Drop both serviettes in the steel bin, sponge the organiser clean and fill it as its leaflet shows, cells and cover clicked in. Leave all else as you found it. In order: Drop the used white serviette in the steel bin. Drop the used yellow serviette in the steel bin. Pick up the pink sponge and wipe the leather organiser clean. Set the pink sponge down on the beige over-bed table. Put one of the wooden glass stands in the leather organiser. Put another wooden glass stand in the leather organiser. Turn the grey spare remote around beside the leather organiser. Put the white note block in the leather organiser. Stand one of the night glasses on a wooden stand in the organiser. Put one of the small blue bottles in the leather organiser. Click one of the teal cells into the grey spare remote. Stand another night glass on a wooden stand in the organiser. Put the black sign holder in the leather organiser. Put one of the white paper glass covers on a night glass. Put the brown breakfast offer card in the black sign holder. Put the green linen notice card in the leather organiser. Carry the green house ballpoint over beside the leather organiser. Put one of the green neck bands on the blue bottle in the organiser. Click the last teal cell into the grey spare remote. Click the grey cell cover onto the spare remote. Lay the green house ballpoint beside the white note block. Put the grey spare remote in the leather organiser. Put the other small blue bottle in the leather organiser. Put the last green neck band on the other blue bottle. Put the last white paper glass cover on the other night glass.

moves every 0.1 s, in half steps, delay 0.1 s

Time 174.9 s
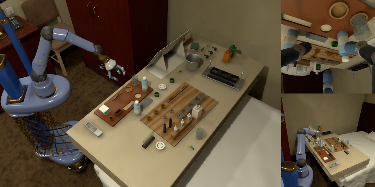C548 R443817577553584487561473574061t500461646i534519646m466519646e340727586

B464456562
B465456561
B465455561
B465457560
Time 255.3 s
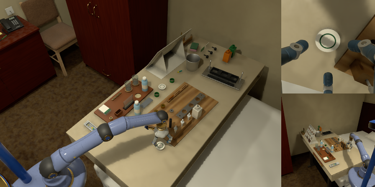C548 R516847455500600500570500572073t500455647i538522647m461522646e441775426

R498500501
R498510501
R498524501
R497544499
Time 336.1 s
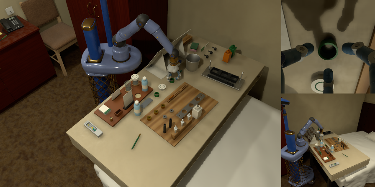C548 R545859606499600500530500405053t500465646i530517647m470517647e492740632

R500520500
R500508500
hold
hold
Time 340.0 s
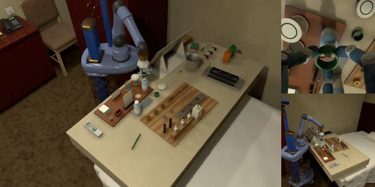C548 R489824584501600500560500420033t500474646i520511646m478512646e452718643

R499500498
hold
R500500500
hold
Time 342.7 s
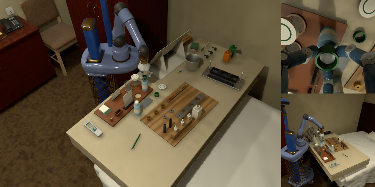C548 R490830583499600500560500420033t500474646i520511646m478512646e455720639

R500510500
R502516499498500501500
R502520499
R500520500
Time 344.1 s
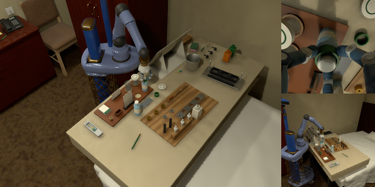C548 R490835583499600499560500420037t500473646i522512647m477513647e456721637

Rt500497500
Rt500494500i508505500m495503500
hold
Rt500497500
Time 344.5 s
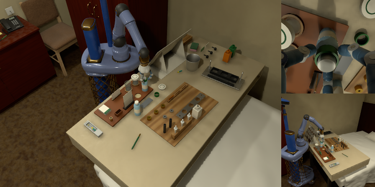C548 R490835583499600499560500420045t500468646i526514646m474515646e456721637

Ri502502500m498502500
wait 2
R500492500
R500480500
R500466500
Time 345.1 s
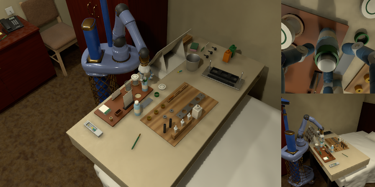C548 R490834583499600499560500420052t500466646i529517647m471517646e456721637

R500456500
R500458500
R500466500
R499480498
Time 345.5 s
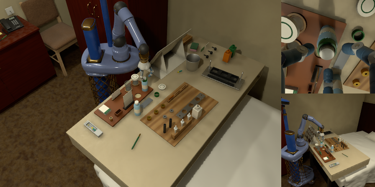C548 R490826583499600499560500420052t500466646i529517647m471517646e454719641

hold
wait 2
Rt500500501m499500501
Rt500493503i506503502m494503503
Rt500481504i519511504m481511504
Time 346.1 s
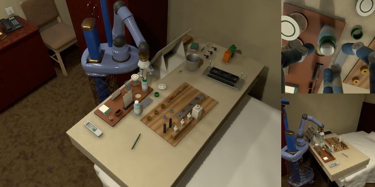C548 R490824583499600499560500420052t500466646i529517647m471517646e453719642

Rt500463502i530517502m468519502
Rt500461498i532518498m468519498
Rt500474497i525514496m475514496
Rt500486496
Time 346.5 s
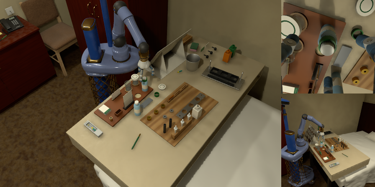C548 R490824583499600499560500420118t500432650i556533650m442534650e453719642

Rt500493498m494503498
Rt500496499
Rt500499500
R503498501500498500500t500501500
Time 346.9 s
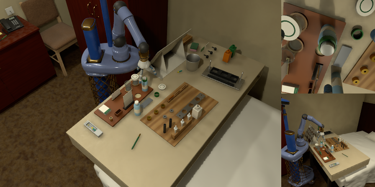C548 R490824583499600499560500420142t500417646i570540647m429541647e453719642

R507492506500492500500
R513484510500484500500t500504500i498499500m502499500
R525472517500470500500t500509500i493496500m507496500
R538458527503456501500t500512500i490494500m510494500
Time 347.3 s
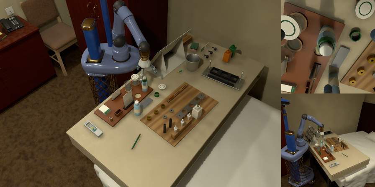C548 R491822584499600499565500424142t500418647i570540647m429541647e453719643

R548446536503444501500t500511500i491495500m510495500
R554438540502436499500t500508500i491495500m509495500
R557436541502434499500t500506500i491495500m509495500
R558438542502434499500t500505500i491495500m509494500
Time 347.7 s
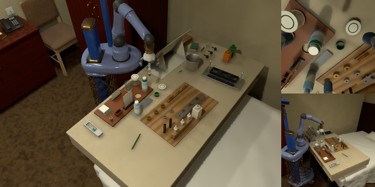C548 R501811591499600499589501455119t500432647i559534647m441534647e452718647

R560440542502432499500t500505500i491495500m509494500
R557446541502432499500t500507500i491495500m509494500
R557456541502432499500t500508500i491494500m510495500
R557466541502434499500t500508500i491494500m510495500
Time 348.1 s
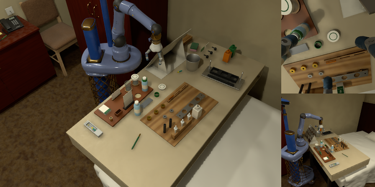C548 R514798600499600499600501504098t500439647i548528647m452527647e453717650

R560478542502434499500t500508500i490494496m510495496
R560488542502432499500t500508500i490494491m510494491e521508482
R558494542502432499500t500508500i490494488m510494488
R556498539502434499500t500510495i490495489m510494489
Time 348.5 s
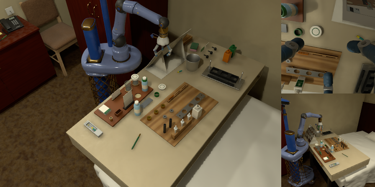C548 R527793609499600500586501552072t500450647i535520643m465520643e457718648

R557500541501434497500t500511491i490495494m510494494
R557500541501432497500t500512488i490495497m509495497
R556500543501432497500t500512490i495497499m505497499
R558500542501432497500t500510494i496497499m504498499
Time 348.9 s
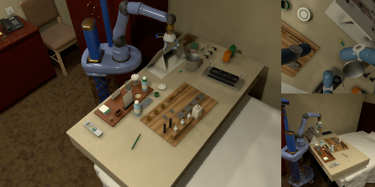C548 R539793617499600500550500587044t500463638i523514633m477513633e463721644

R557504541502434499500t500507498i498499500m502499500
R554508538500438500500t500505499
R548518536499444498500t500505500
R540526531501452497500t500494502i499499500m501499500
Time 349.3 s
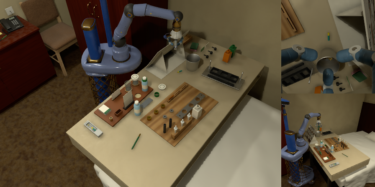C548 R551793626499600500502500600032t500474633i520511633m480511632e472725640

R529540522501464497500t500503500
R522552515501476497500
R513560510499484498500
R509564507500490500500
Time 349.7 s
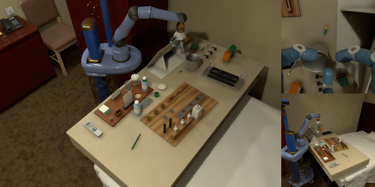C548 R558802631499600500474500597029t500476633i519511633m481511632e478728638

R507566506500492500500
R506568504500492500500
R507574506499492498500
R509582505499490498500i501501500
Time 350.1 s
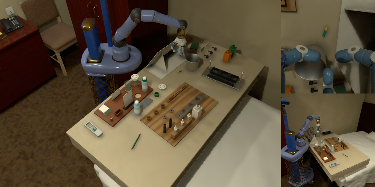C548 R560816632499600500467499594027t500478633i519511632m481511632e482732636

R509594507501488497500
R510602509501488497500e535536476
R510598509499488498500
R509584507500490500500
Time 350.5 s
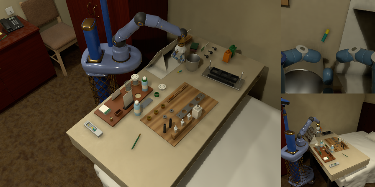C548 R562836634500600501459499591028t500478632i519511633m481511632e489738632

R506562504500492500500
R503540503
R501518502499498498500
R500504500
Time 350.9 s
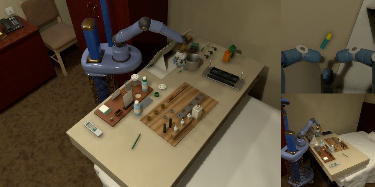C548 R564850635499600501454499589028t500478632i520511633m481511632e496744630

hold
hold
hold
R500510500
R500524500
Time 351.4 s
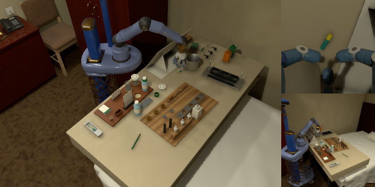C548 R564851635500600500453500588028t500478632i520511633m481511632e496744630

R499544498
R497556499499502498500
R497558499
R498552501
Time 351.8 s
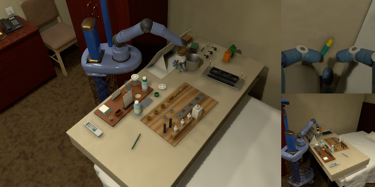C548 R563859635500600500454500589028t500478632i520511633m481511632e499748629

R500536500
R502520499
hold
hold
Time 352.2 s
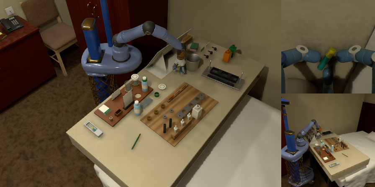C548 R563868635500600500454500589028t500478632i520511633m481511632e502752629

hold
R498500501
R498502501
R500502500
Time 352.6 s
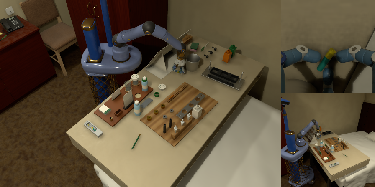C548 R563868635500600500454500589028t500478632i520511633m481511632e502752629

R500502500
R500502500
R500502500
Rt500505500i496497500m504498500
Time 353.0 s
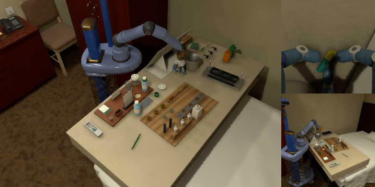C548 R563869635500600500454500589028t500478632i520511633m481511632e502753629

hold
R500502500i496498500m504498500
Rt500504500i496498500m504498500
R500502500i496498500m504498500
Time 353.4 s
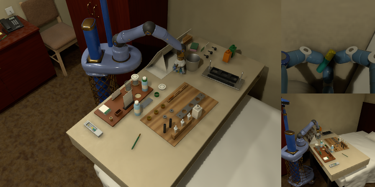C548 R563869635500600500454500589019t500483632i516509632m485509632e502753629

Rt500501500i496498500m504498500
R500504500t500498500i496497500m499500500
Ri496497500
R500502500i496497500
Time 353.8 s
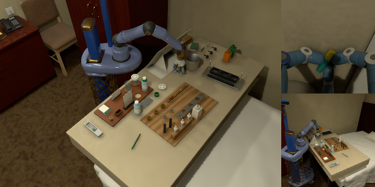C548 R563869635500600500454500589014t500484632i512507632m488508632e502753629

Ri501500500m500500501
Rt500503499i499499499m503498499
Rt500504498i498498497m505497497
hold
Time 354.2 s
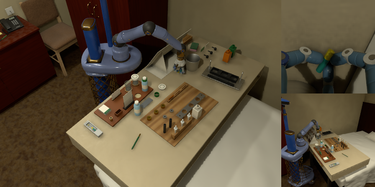C548 R563869635500600500454500589013t500483632i510506632m488507632e502753629

Ri497497498
Rt500503499m501498500
Rm502498499
hold
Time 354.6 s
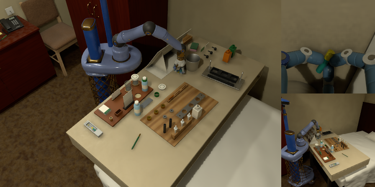C548 R563869635500600500454500589010t500484632i509506631m490506631e502753629

R500498500
R500494500
R500480500
R500462500
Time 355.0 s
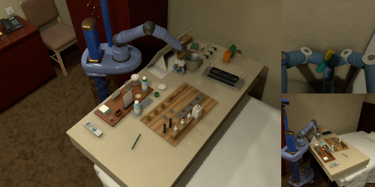C548 R563868635500600500454500589009t500484632i509506631m491506631e502752629

R498440501
R499420498
R499402498
R500390500
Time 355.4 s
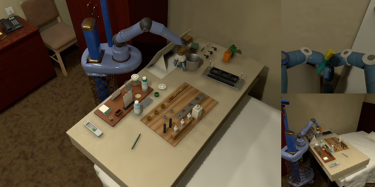C548 R563854635501600500454501589009t500484632i509506631m491506631e497746630

R501388502
R500400500
R500426500
R502450499
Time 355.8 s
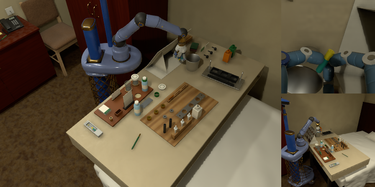C548 R563832635501600500454501589009t500484632i509506631m491506631e489737633

R502472499
hold
R500498500
hold
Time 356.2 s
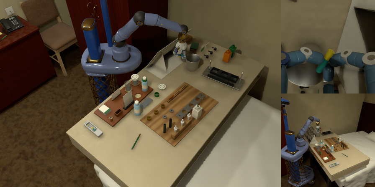C548 R564826635500600500454500589009t500484632i509506631m491506631e487735634

hold
B499499498
B498494493
B495488486
B492482479
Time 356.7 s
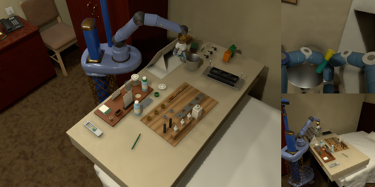C548 R562826632500600500455501589009t500484632i509506631m491506631e486736632

B490476471
B487471464
B485466459
B483462454
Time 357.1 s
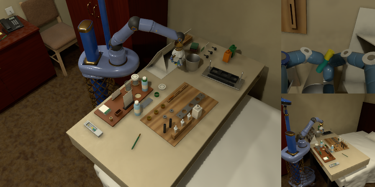C548 R553827608500600500464500593009t500484632i509506631m491506631e478736618

B481459450
B480457447
B479455445
B478454444
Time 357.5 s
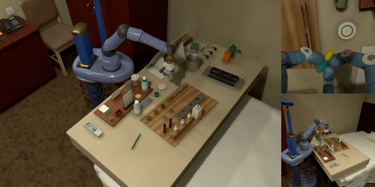C548 R532826573500600500478500598009t500484632i509506631m491506631e461736595

B478454444
B479456446
B480457448
B482460451
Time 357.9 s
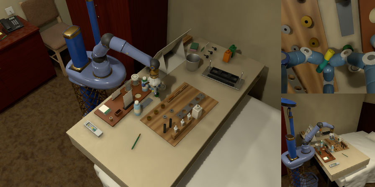C548 R504826539500600500495500600009t500484632i509506631m491506631e437736572

B484464456
R501500502 B485467460
B488473467
B491478474
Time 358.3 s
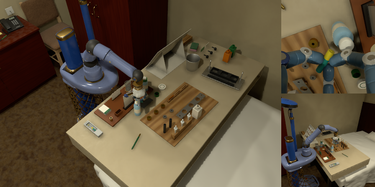C548 R479826516500600500508500600009t500484632i509506631m491506631e415736556

B493484481
B496490488
hold
hold
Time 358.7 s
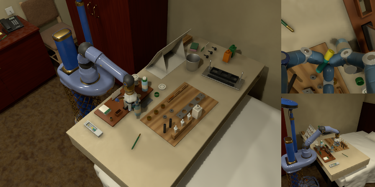C548 R468826508500600500513500599009t500484632i509506631m491506631e405735550

hold
hold
hold
hold
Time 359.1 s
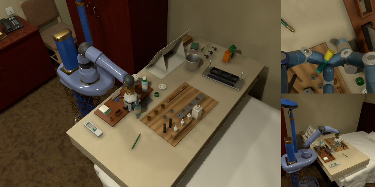C548 R468826508500600500513500599009t500484632i509506631m491506631e405735550

R488500498500502500500
R472502497500506500500
R449506494500510500500
R431512491500514500500
R410518489500520500500
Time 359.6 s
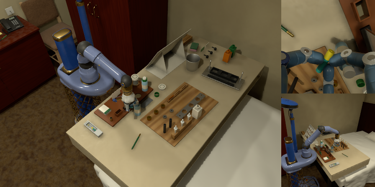C548 R463827507500600500517500599009t500484632i509506631m491506631e402734552

R397522488500522500500
R390528487500524500500
R389534485501524502500
R391538484501522502500
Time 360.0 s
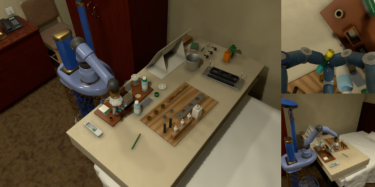C548 R442832505501600499532500595009t500484632i509506631m491506631e392729556

R393542485501522502500
R397546488501522502500
R397552488500522500500
R399554488500522500500
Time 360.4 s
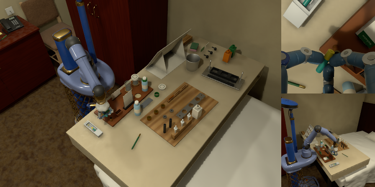C548 R419841502500600500547500588009t500484632i509506631m491506631e384728556

R403556488499522503500
R417550490499518503500
R433542492498514501500
R449530494500510500500
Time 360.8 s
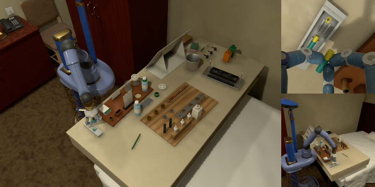C548 R398853500500600500560500580009t500484632i509506631m491506631e378731552

R470520496500506500500
R486510497
hold
hold
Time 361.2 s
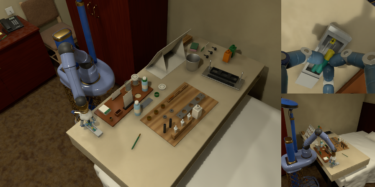C548 R391858499501600500564500577009t500484632i509506631m491506631e374733549

hold
R500506504498504501500
R499514507498506501500
R501520506499506498500
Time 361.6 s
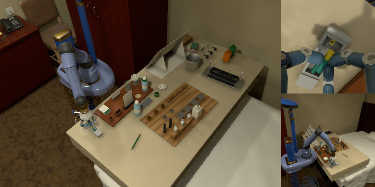C548 R391859500500600499566501575009t500484632i509506631m491506631e375733549

R499522507499506498500
R498516505
R499510503
hold
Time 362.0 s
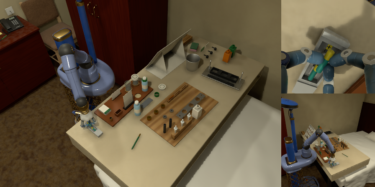C548 R390863501501600498568501573009t500484632i509506631m491506631e375734547

R502502499
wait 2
R500500500
R500502500
R500506500499500498500
